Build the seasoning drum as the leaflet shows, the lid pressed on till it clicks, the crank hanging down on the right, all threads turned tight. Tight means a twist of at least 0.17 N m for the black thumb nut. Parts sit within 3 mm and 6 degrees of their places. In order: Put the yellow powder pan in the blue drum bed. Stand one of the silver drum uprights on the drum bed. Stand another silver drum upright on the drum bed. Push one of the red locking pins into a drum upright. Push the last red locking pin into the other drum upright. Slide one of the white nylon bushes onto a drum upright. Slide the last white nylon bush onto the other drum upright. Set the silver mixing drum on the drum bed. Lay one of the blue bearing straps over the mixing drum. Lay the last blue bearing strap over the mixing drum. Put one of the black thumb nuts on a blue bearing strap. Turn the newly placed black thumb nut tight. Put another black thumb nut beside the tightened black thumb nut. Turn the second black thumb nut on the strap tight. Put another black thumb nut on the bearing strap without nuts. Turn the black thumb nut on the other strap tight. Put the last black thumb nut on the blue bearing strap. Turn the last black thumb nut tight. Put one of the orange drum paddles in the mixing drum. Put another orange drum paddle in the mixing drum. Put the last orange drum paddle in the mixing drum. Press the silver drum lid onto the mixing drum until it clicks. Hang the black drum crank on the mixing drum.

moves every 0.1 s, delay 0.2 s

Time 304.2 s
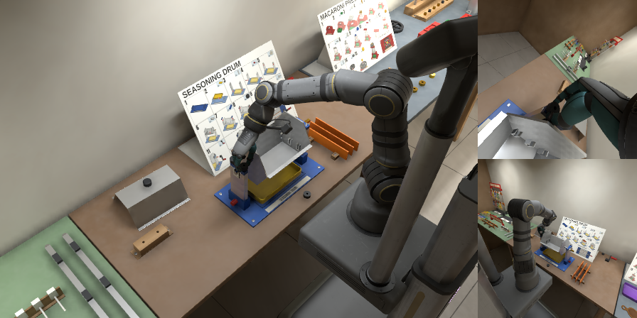C546 R503728466501600501419502442009t511524604i513554605m506537553e580651447

R499500501501557502500
R499500500501553502500t504513497
R499500500501551502500
R499501500501552501500
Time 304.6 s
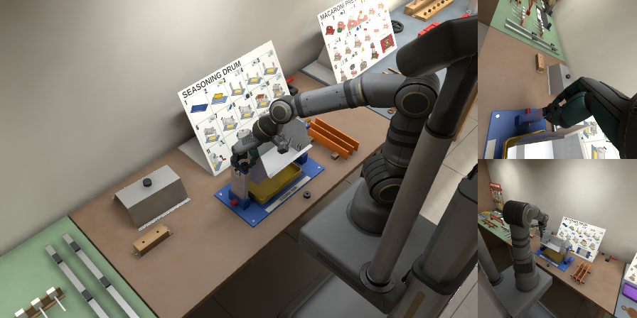C546 R503728467502600500400502505009t510524604i513554605m506537553e596650446

R499501501501554501500
R499501502501557501500
R499501503502564501500
R499501503502571501500
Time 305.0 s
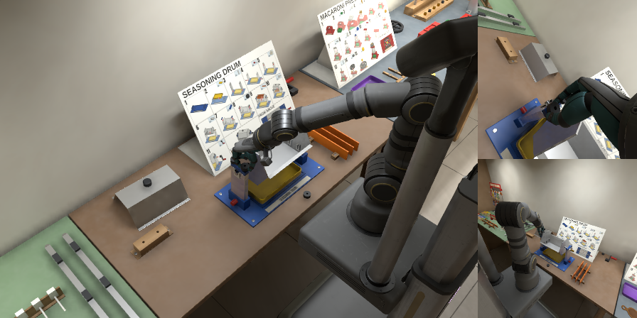C546 R503728466501600499417502556009t511524604i513554605m506537553e597650440

R499500503502576501500
R499500502502579501500
R500501502502579500500e433517520
R500501501501579499500
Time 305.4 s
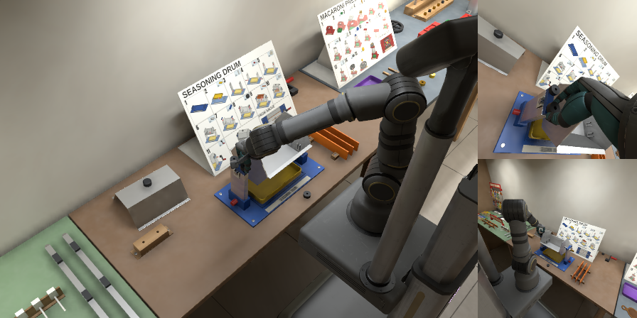C546 R502728467500600499476501597009t511524604i513554605m506537553e586650442

R501501501501579498500t504513496i502488497
R501501500501579498500
R501501500500579498500
R501501501500575498500
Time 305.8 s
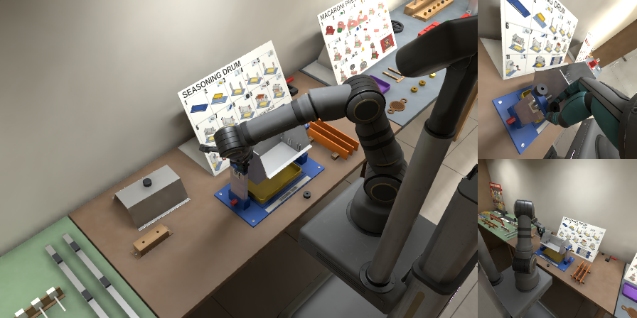C546 R502728467499600500555501583009t511525604i513554605m506537553e567655448

R501501501500564499500
R501501501500553499500e480516502
R501502501499545499500e483512487
R501502500499541499500e482512471
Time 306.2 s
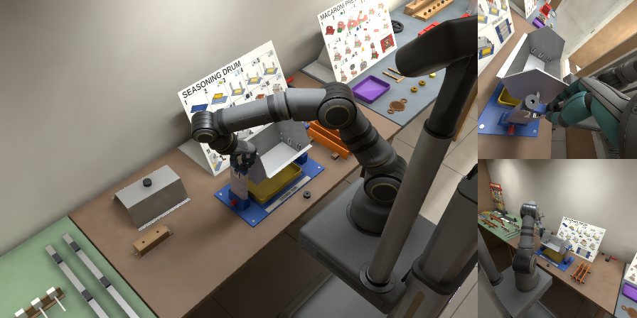C546 R502728467499600501598501522008t512525604i513555605m506537553e554663452

R500502500499540499500e479515460
R499501500499537500500e479519457
R498500500500527501500
Re490511479
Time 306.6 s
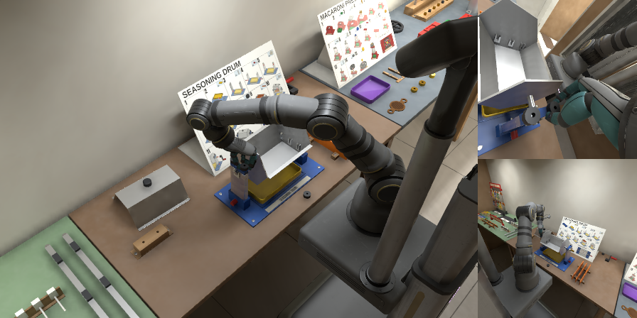C546 R503729467501600501597499477009t512524604i513554605m506537553e549667446

R499500501
hold
hold
hold
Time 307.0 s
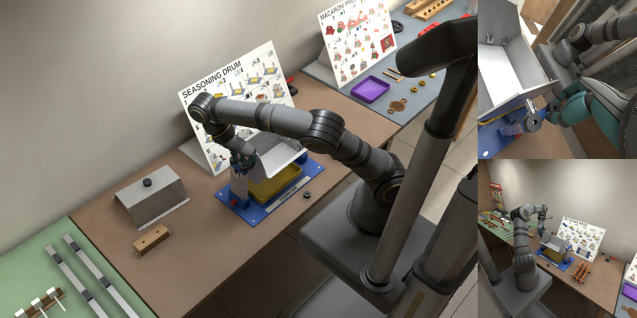C546 R503728467500600501591500460009t512524604i513554605m506537553e546670438

hold
R500500501500500500500
hold
hold
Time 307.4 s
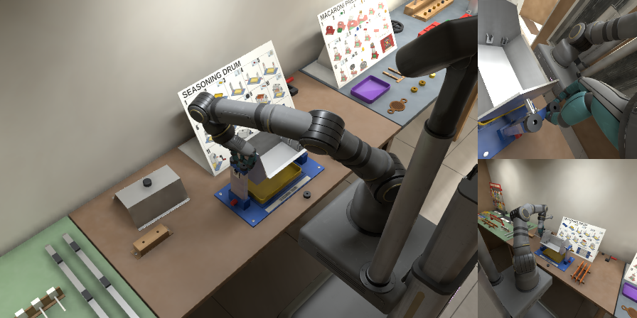C546 R503728467500600501591500459009t512524604i513554605m506537553e545670438

hold
hold
R500500501500500500500t504513496
hold
hold
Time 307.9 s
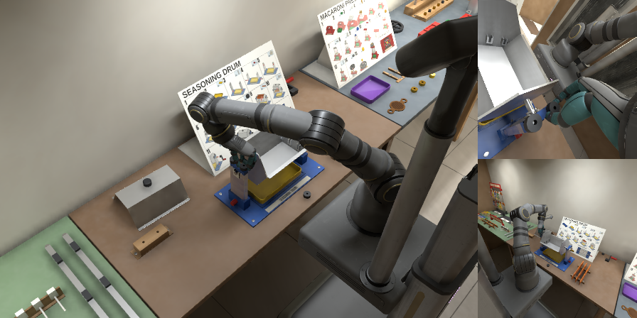C546 R503728467500600502591501459009t512524604i513554605m506537553e545670438

hold
R500500501499498500500t502508498i501492498
R500501501498494500500t500502500i500498500
R500501501497485500500t500499500i500501500
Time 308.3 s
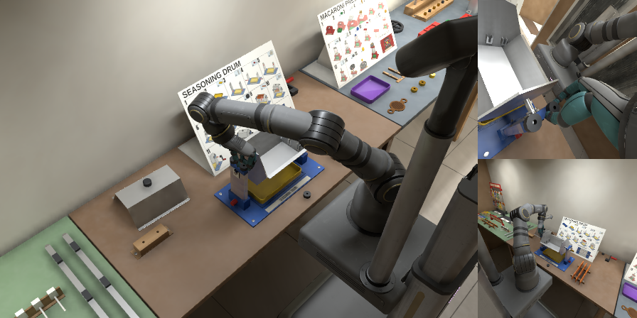C546 R502728467500600502591501459009t514525604i513554605m506537553e545670438

R500501501498475500500t500499500i500501500
R500501500499458500500t500498500i500501500
R500500500500443500500t500497500i501502500
R500499500500431500500t500496500i501503500
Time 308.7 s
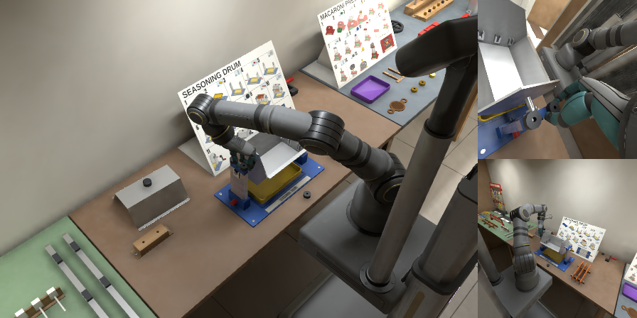C546 R502729467500600499596500470011t514523604i513556606m506537553e545670437

R500499501500426500500t500498500
R501499501500423500500i500502500m500499502
R501499501500423500500t499499500i499501499m500500505
R501499500500422501500m500500505
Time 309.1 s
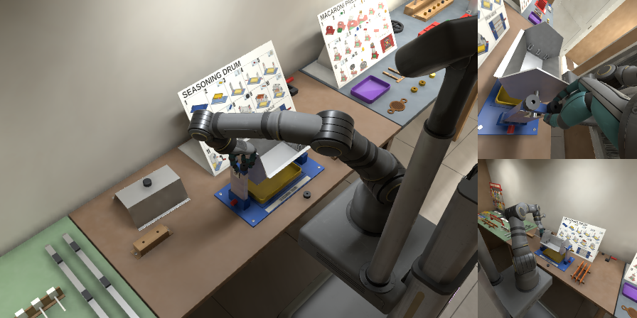C546 R502729467500600499594500533016t513520604i514559606m506537553e551666432

R500499500500422501500m500500505
R500500500500422501500m500500504
R500500500500422501500m499500503
R500500499500423501500m499500502
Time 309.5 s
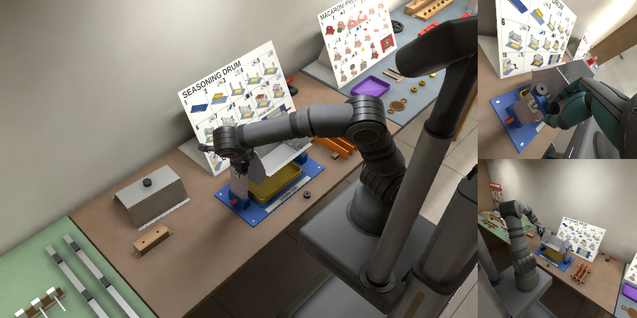C546 R502729467500600499540501591017t513519604i513560605m506537558e568655433

R500500499500423501500m500500502
R501500499500423501500t500499500e556499543
R501499500500423501500m500500501
R501498500500423502500e541512555
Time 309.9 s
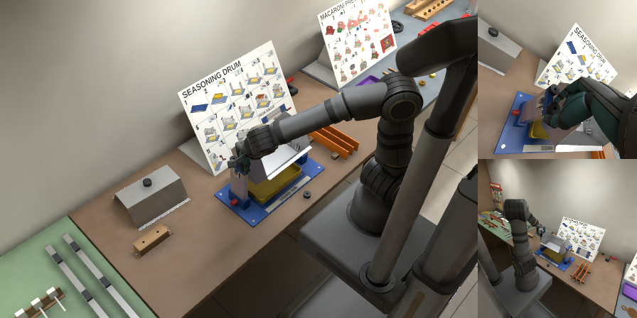C546 R502729467501600499460502592017t513519604i513561605m505537561e587650444

R500498502500423502500
R500498502500424502500e522543598
R499501503499424501500
R500505501499423500500
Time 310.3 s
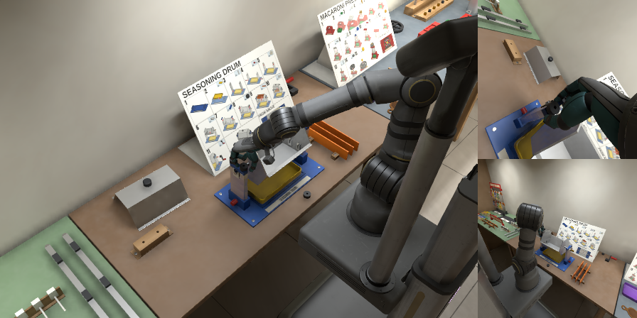C546 R503728466501600500406501534018t513518604i513560605m505537562e601652460

R500507501499422499500
R500506500499422500500
R500504500499422500500
R500503500499422500500e436545521
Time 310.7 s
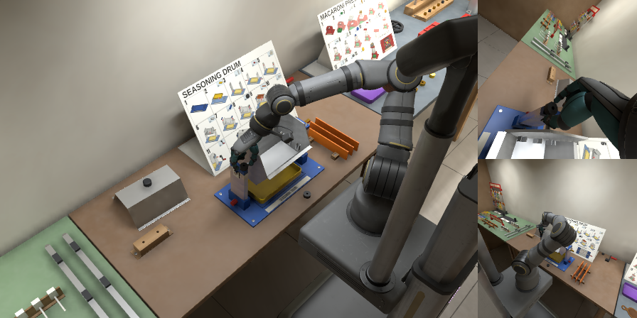C546 R502727467500600500410500456018t513518604i513560605m505537562e602673492

R500502500499422500500e432524503
R500500500499422500500e430511489
R500498500499424501500e433500479
R500497500499433501500e444493474
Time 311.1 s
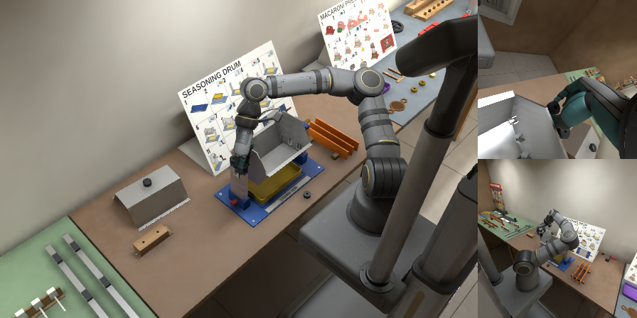C546 R502729467501600500472500404018t513518604i513560605m505537562e584689502

R500497500500446501500
R500497501500465500500
hold
hold
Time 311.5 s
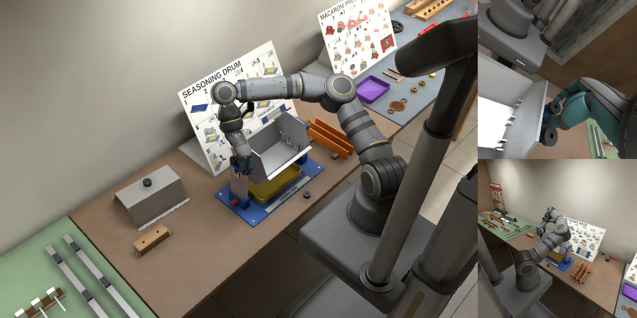C546 R502729466500600499544499410018t513518604i513560605m505537562e565689496

hold
hold
hold
R501498500501502501500t500500501
